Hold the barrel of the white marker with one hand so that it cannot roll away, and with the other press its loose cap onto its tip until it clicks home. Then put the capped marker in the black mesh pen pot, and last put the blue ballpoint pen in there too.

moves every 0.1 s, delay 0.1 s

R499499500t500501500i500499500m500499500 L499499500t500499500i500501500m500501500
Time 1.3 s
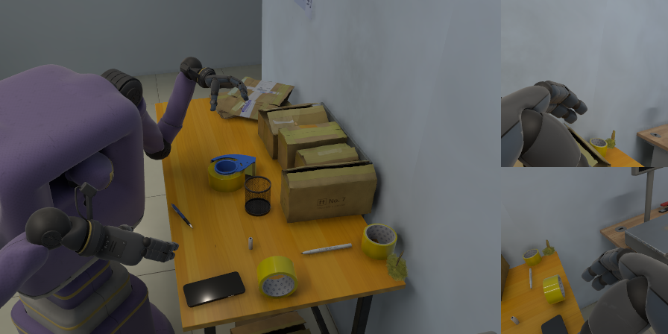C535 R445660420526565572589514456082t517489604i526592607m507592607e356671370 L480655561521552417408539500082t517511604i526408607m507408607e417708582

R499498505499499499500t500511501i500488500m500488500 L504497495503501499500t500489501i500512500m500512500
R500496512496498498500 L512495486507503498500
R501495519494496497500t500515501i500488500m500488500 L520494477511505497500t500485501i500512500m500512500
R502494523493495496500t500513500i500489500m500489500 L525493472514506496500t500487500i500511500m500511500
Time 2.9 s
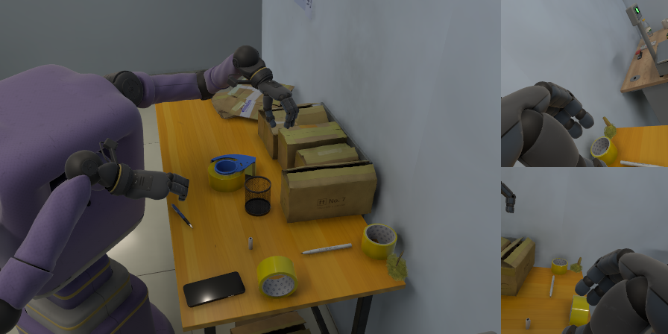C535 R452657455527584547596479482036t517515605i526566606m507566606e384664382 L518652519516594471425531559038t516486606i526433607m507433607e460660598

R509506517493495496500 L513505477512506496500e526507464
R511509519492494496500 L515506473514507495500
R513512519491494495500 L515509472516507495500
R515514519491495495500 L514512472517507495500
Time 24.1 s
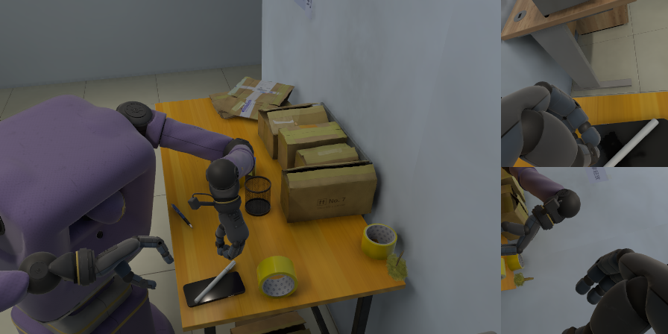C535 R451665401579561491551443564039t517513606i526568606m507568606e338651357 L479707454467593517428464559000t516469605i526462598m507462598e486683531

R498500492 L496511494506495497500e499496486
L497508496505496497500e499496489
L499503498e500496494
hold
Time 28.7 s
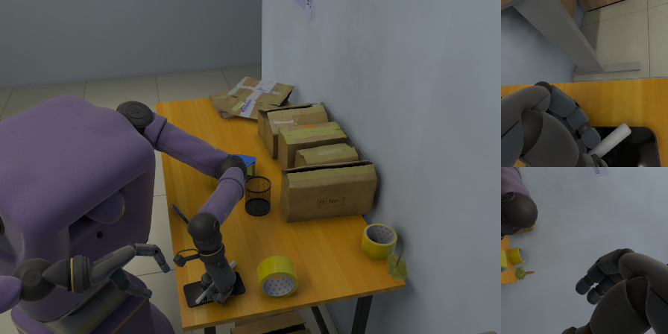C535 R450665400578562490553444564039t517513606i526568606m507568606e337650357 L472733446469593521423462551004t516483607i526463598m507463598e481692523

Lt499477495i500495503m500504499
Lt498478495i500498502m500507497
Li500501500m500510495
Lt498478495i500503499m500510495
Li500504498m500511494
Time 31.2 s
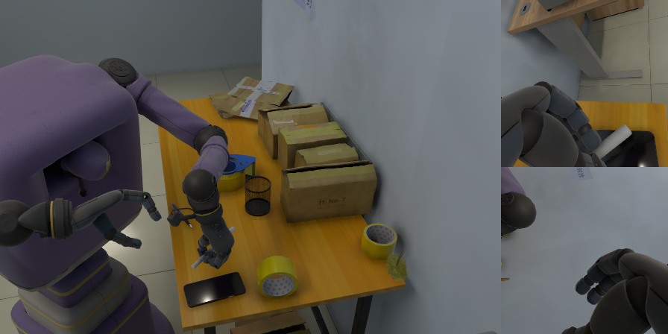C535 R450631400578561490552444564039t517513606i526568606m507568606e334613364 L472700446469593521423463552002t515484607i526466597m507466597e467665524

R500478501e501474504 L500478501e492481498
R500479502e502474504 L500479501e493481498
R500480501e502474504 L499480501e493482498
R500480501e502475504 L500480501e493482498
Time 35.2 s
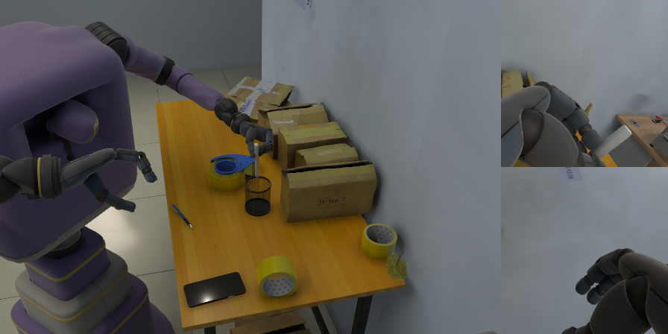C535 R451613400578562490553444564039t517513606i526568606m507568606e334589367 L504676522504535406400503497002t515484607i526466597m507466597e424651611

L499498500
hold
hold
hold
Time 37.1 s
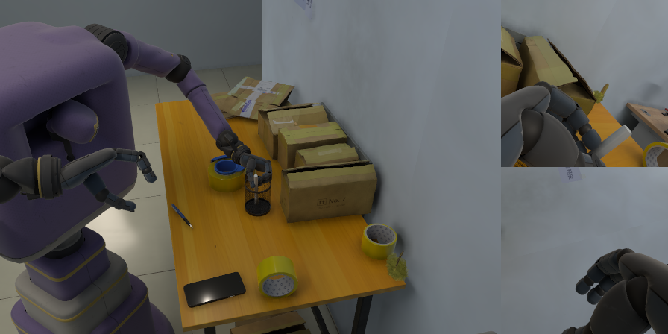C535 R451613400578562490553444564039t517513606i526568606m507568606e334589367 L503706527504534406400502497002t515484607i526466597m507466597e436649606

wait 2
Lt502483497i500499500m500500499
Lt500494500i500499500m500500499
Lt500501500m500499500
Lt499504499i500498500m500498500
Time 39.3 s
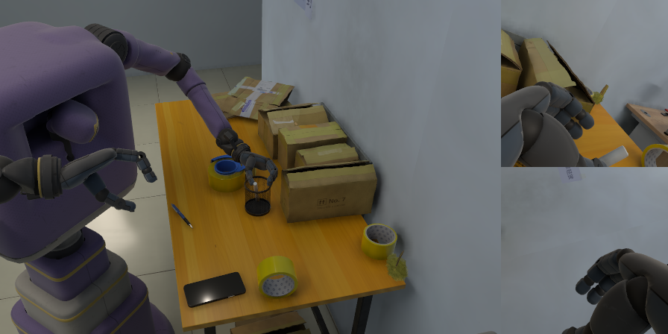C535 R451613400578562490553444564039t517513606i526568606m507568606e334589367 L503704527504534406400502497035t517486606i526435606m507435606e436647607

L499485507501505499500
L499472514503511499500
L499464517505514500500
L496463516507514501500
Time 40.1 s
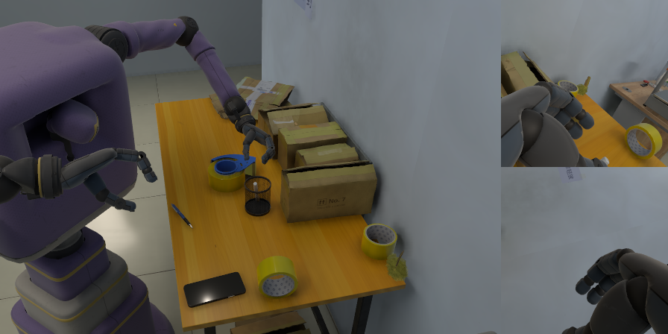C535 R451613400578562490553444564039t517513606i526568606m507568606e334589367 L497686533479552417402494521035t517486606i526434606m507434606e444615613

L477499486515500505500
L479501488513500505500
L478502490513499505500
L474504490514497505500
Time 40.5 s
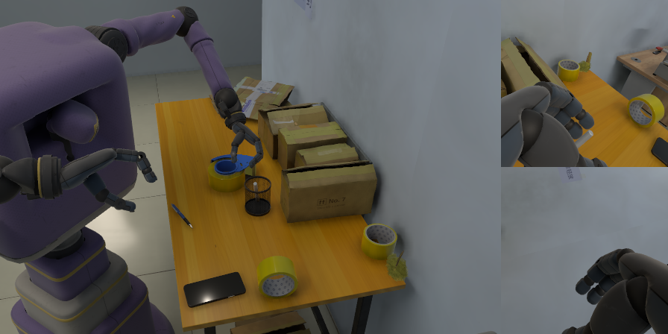C535 R451613400578562490553444564039t517513606i526568606m507568606e334589367 L488688528474567430404481518035t517486606i526434606m507434606e444612613

L472507490515495506500
L471512491515494506500
L470516492515493506500e506522492
L470520495514491506500
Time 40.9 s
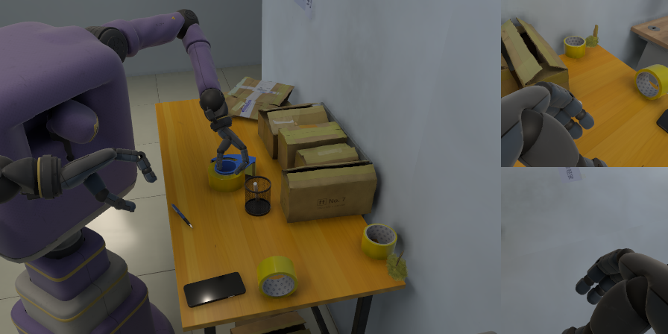C535 R451613400578562490553444564039t517513606i526568606m507568606e334589367 L476692524472578444405470505035t517486606i526434606m507434606e445618612

L469523496514488506500
L469525498513487505500
L470525499512487505500
L471526500512487505500
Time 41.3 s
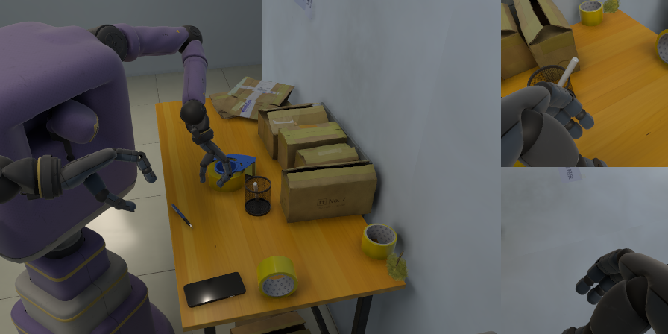C535 R451613400578562490553444564039t517513606i526568606m507568606e334589367 L464703523474586456409463481035t517486606i526434606m507434606e447632607

L471526500512488505500
L473525500511488504500
L476522500510489503500
L481517500508492503500
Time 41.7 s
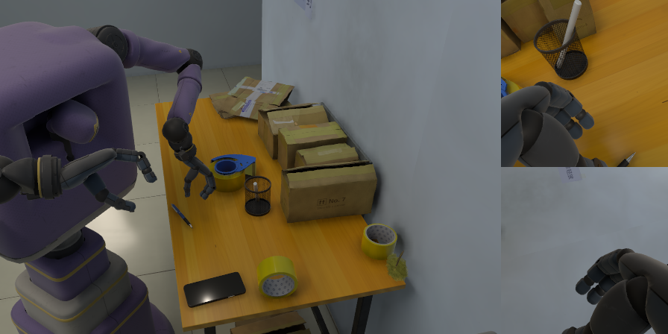C535 R451613400578562490553444564039t517513606i526568606m507568606e334589367 L452715523475591466417462459035t517486606i526434606m507434606e445648599

L487511500505495502500
L493505500503497501500
hold
L499499500500500500500
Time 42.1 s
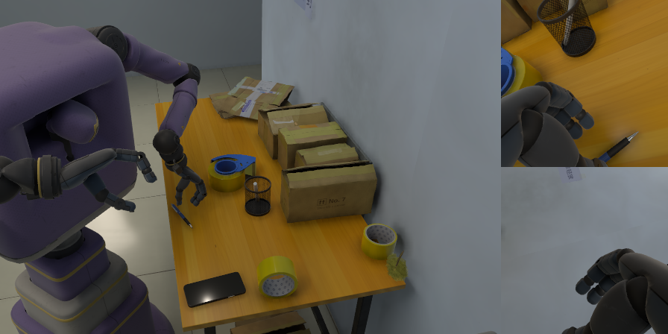C535 R450613400578562490553444564039t517513606i526568606m507568606e334589367 L447719523475592471421463450035t517486606i526434606m507434606e444652596

hold
Lt500510500i500509500m500509500
Lt500513500i500512499m500512499
Li500516495m500516495
Li500516494m500516494
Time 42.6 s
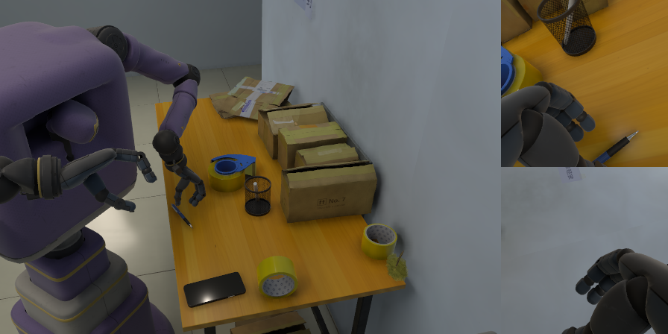C535 R451613400578562490553444564039t517513606i526568606m507568606e334589367 L447719523475592471421463451035t517494606i526443606m507443606e444652596

Li500515494m500515494
Li500512495m500512495
Li500510495m500511495
Li500506497
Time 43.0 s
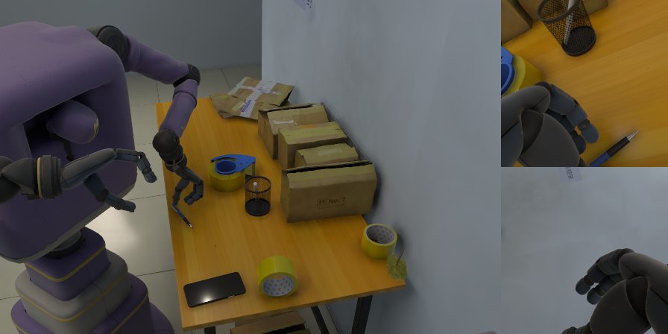C535 R451613400578562490553444564039t517513606i526568606m507568606e334589367 L447719523475592471421463451023t517498606i526460599m507460599e444652596

Lm500504498
hold
hold
L505513494503500503500e504508487
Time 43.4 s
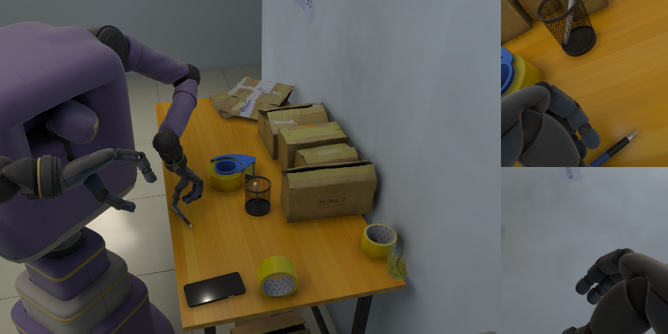C535 R451613400578562490553444564039t517513606i526568606m507568606e334589367 L447719523475592471421463451018t517498606i526465597m507465597e444652596

L509527488506500505500
L508530488506500504500
L505527493504500503500
L502522497
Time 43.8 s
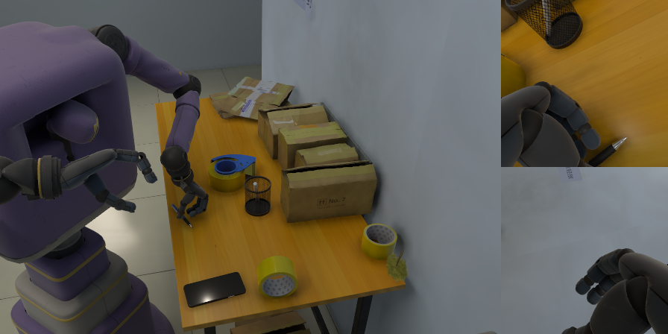C535 R451613399578562490553444564039t517513606i526568606m507568606e334589367 L451732519469593478424462447018t517498606i526465597m507465597e445660587

L500516499
L499508500
L499502501500500500500
Li500497503m500499502
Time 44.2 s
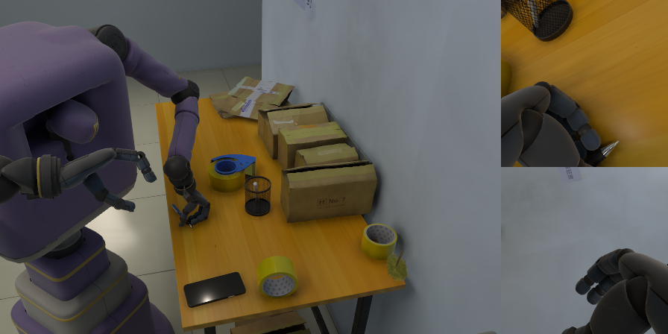C535 R450613400578562490553444564039t517513606i526568606m507568606e334589367 L451736518469593478424462447016t517498606i526467595m507467595e444661586

Li500495504m500497503
Lt500487500i500493505m500496504
Lt500477500i500492506m500495505
Li500490507m500494506
Lt501477498i500489507
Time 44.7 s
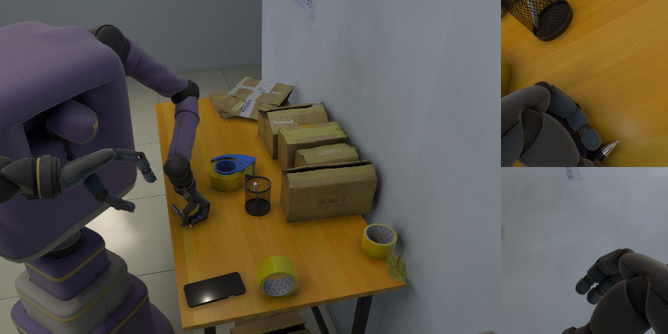C535 R450613400578562490553444564039t517513606i526568606m507568606e334589367 L451735518469592478424462448005t516486607i526465597m507465597e444661586

Lt501475495m500495504
Lt501473494m500497503
Lt501472492i500493503m500499501
L501505502t501472492i500496502m500502499
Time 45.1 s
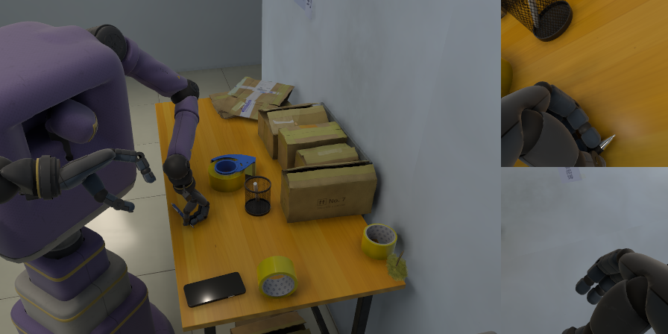C535 R450613399578562490553444564039t517513606i526568606m507568606e334589367 L451735518468592478424461448002t516480607i526462599m507462599e444661586

Lt501472491i500499500m500506497
hold
hold
L501486503
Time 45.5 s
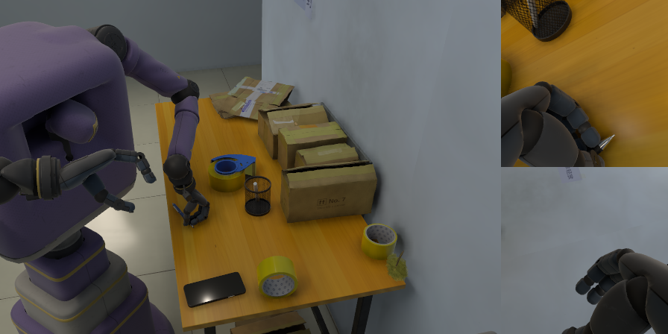C535 R450613399578562490553444564039t517513606i526568606m507568606e334589367 L451735518468592478424461448002t515479607i526462598m507462598e444661586

L502466504501499498500e508487507
L507454503497499494500e510480512
L513453504493499491500
L518459505491498488500
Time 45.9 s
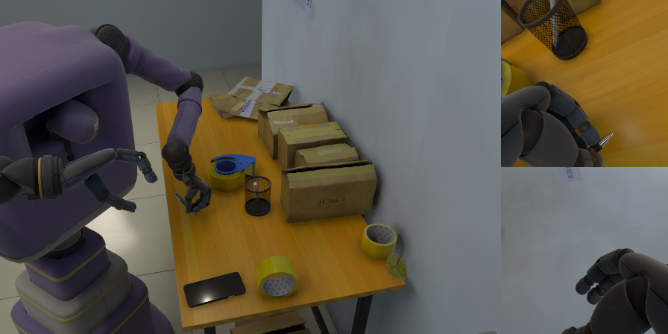C535 R451613400578562490553444564039t517513606i526568606m507568606e334589367 L455718519476593473422465448001t516477606i526460600m507460600e447653592

L522467506489498486500
L523472506489498486500
L523473506489498486500
L523473506489498486500
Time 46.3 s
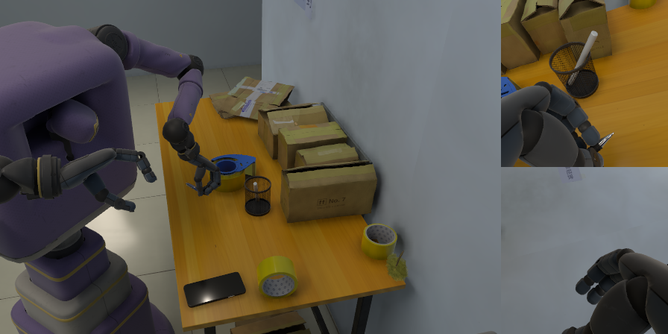C535 R451613400578562490553444564039t517513606i526568606m507568606e334589367 L465705521496591458417474451001t516477606i526460600m507460600e447644600

L523473506488497485500
L523473505488497485500
L523474505489498486500
L523474505489498486500
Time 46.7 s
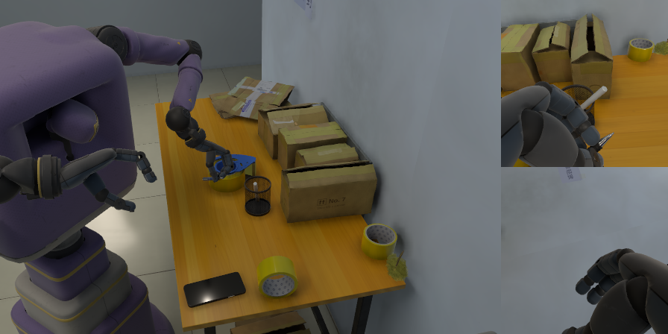C535 R451613400578562490553444564039t517513606i526568606m507568606e334589367 L476693522517581443414484452001t516477606i526460600m507460600e446634607

L522474505489498485500
L522475506488498485500
L522477505489498486500
L517483504492498490500
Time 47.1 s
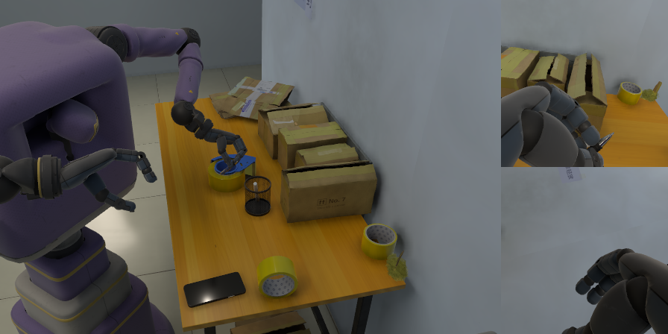C535 R451613400578562490553444564039t517513606i526568606m507568606e334589367 L487683524534564431413494451001t516477606i526460600m507460600e445627610

L512490503494498493500
L509493503495499494500
L508493502495499494500e497504501
L509493502495499494500e491512503
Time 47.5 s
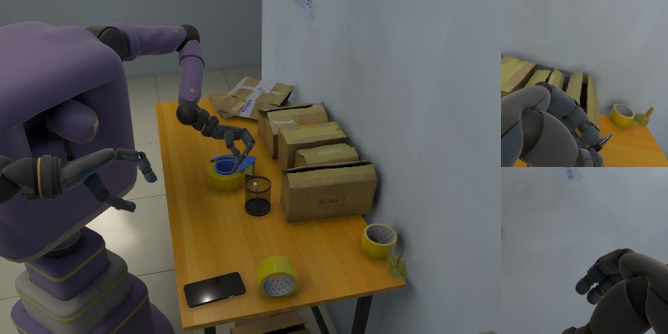C535 R451613400578562490553444564039t517513606i526568606m507568606e334589367 L492679525541555427413499450001t516477606i526460600m507460600e444626611

L511494503494498493500e484522505
L515494505493498491500e478529505
L517494506493498490500e475533503
L520497507491497488500e471542497
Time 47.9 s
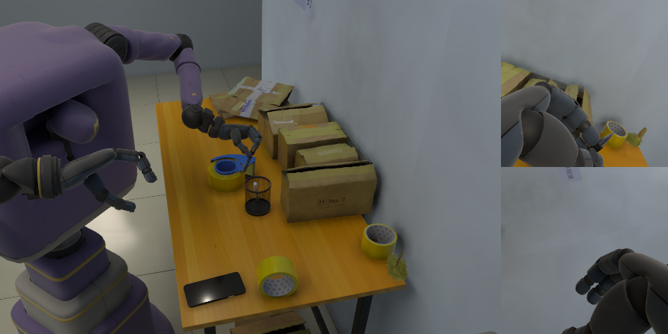C535 R451613400578562490553444564039t517513606i526568606m507568606e334589367 L499676526548542423414504449001t516477606i526460600m507460600e435637613

L521499506490497487500e465551490
L518501505492498489500e466549485
L513501504494498492500e473540483
L507500502497499495500e485523489
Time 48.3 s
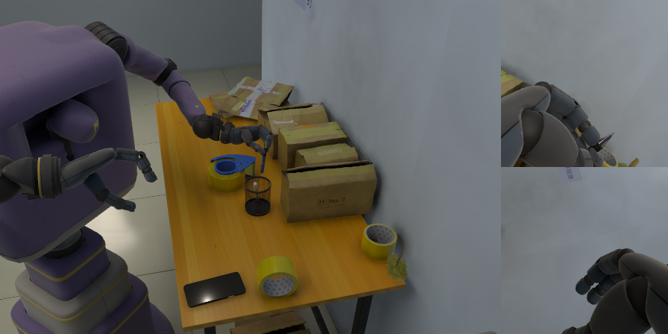C535 R451613400578562490553444564039t517513606i526568606m507568606e334589367 L508677527556523421418511445001t516477606i526460600m507460600e422657608

L501499501
hold
hold
L497510500e491511493
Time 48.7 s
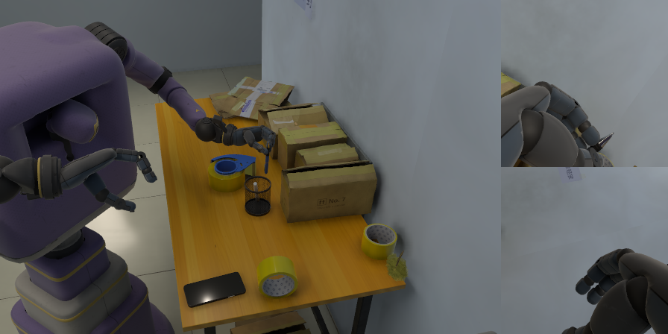C535 R451613400578562490553444564039t517513606i526568606m507568606e334589367 L508676528557522421418512445001t516477606i526460600m507460600e420659607

L495522501e480522486
L495529504e471530479
L497532507e465534471
L498533508e462535462
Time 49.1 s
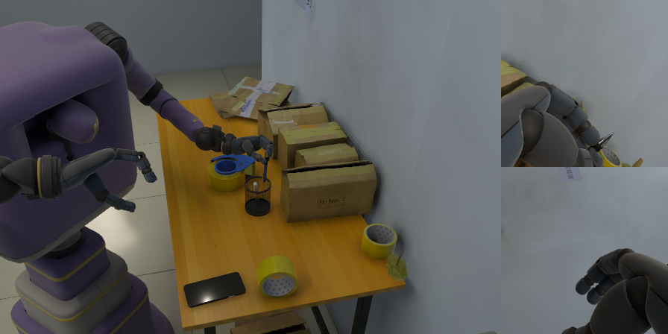C535 R450613400578562490553444564039t517513606i526568606m507568606e334589367 L507688529556522420417512445001t516477606i526460600m507460600e408671598

L498532508e462534451
L498527507e465531441
L499522505e472526433
L497521503500499501500e480519430
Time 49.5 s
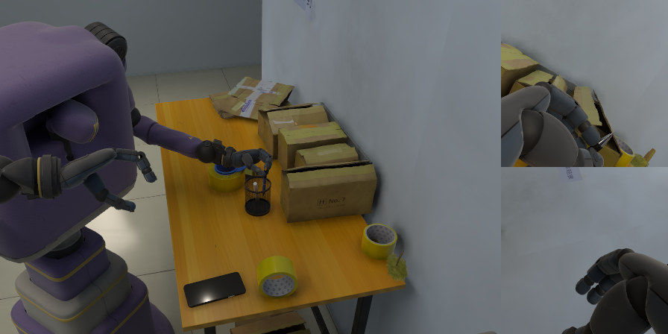C535 R450613400578562490553444564039t517513606i526568606m507568606e334589367 L507700532557522420418513445001t516477606i526460600m507460600e393684573

L496518500
L497513499
hold
hold
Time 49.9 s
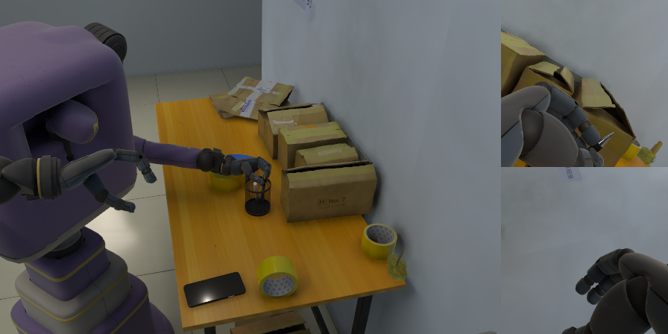C535 R450613399578562490553444564039t517513606i526568606m507568606e334589367 L507706532557522421418513444001t516477606i526460600m507460600e390687557

hold
hold
L500499500500501500500t501499500i500504498m500505498
Lt500499500i500501499m500501499
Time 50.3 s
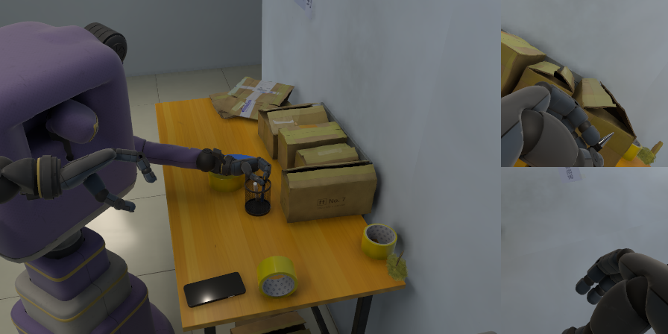C535 R450613400578562490553444564039t517513606i526568606m507568606e334589367 L507706532557522421418513445002t516477607i526460600m507460600e390687558

L499499501t500501500i500499500m500499500
L499499501t500501499i500495501m500495501
Lt500503499i500493502m500493502
Lt500509499i500480505m500484505
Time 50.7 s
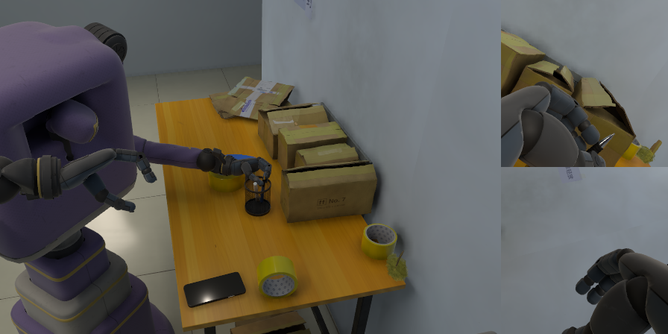C535 R450613400578562490553444564039t517513606i526568606m507568606e334589367 L507706532557522420418513445008t516481606i526456600m507456600e390687558

Lt501506499i500482505m500482505
Lt501503499i500485504m500485504
Lt501499499i500492502m500492502
Lt500498500i500496501m500496501
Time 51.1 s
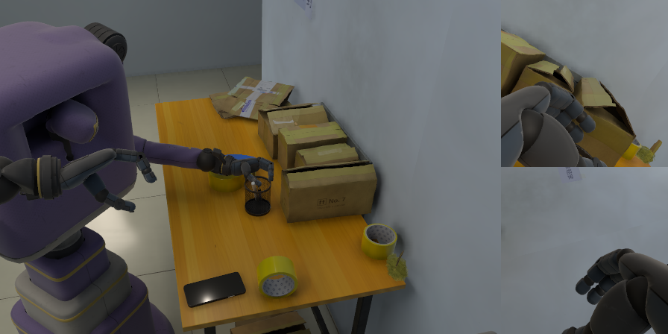C535 R450613400578562490553444564039t517513606i526568606m507568606e334589367 L507706532557522421418513445031t517486605i526439606m507439606e390687558

hold
Li500498501m500498501
hold
L499497501
L499493503e500498518
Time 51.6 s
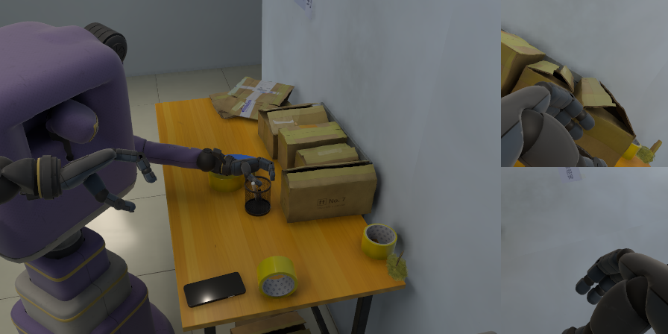C535 R450613399578562490553444564039t517513606i526568606m507568606e334589367 L507705532557522421418512445033t517484606i526436607m507436607e390687558

L495485510e499493541
L492478516e500486559
L492476516502501501500e509476570
L494478514504503502500e518469570
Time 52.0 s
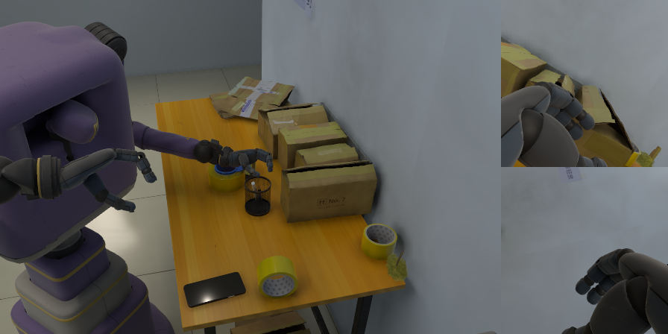C535 R450613400578562490553444564039t517513606i526568606m507568606e334589367 L504698537556524421417512445033t517484606i526436607m507436607e391680582

L496480513505504502500
L497479514506505503500
L499475516509506505500e528451554
L500473518512508506500e531443549
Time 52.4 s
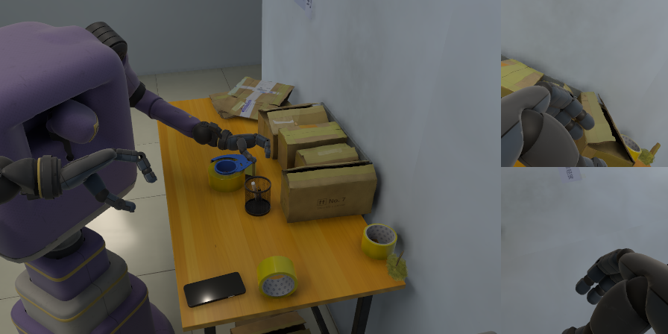C535 R451613400578562490553444564039t517513606i526568606m507568606e334589367 L502690543548535420413513453033t517484606i526436607m507436607e401663608

L501473518513508506500e530438541
L501474516512508506500e528437532
L500476515511508506500e524442522
L500479512510507506500e518450515
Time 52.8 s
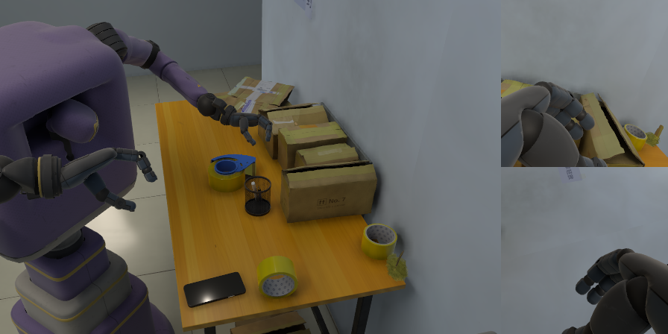C535 R451613400578562490553444564039t517513606i526568606m507568606e334589367 L502680550534554423406511466033t517484606i526436607m507436607e412636623

L500483509508505504500
L499488505505503502500
L499494502
hold
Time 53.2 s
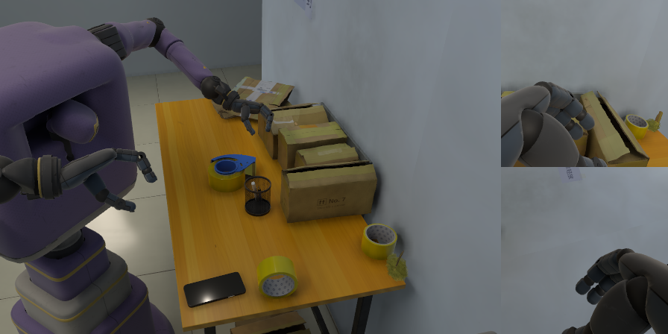C535 R451613400578562490553444564039t517513606i526568606m507568606e334589367 L502676552527561426404509472033t517484606i526436607m507436607e416624625

hold
hold
hold
hold
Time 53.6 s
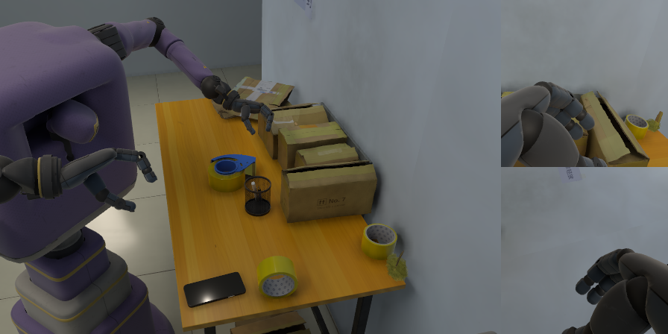C535 R451613400578562490553444564039t517513606i526568606m507568606e334589367 L502676553528561426404510472033t517484606i526436607m507436607e416625625

hold
hold
hold
hold
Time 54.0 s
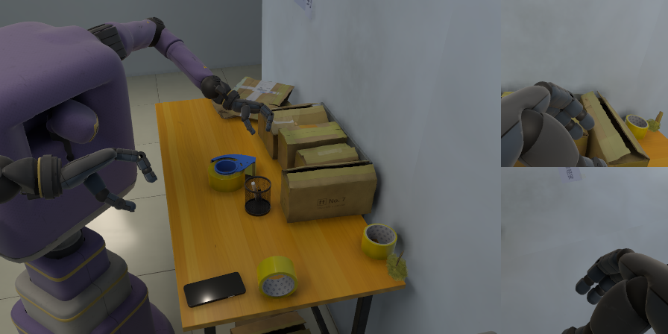C535 R451613400578562490553444564039t517513606i526568606m507568606e334589367 L502676553528561426404510472033t517484606i526436607m507436607e416625625

done
